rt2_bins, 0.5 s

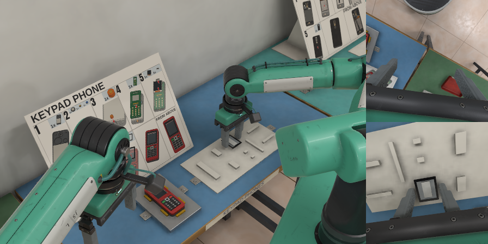R 428 -512 23, 0 0 -100, 33 94 0, 46. L 434 70 267, 0 0 -100, 0 100 0, 110. Camera 61 505 987, 35 -68 -64, -89 -46 0

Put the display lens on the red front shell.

0 128 128 127 128 128 128 154 128 128 128 128 128 128 0
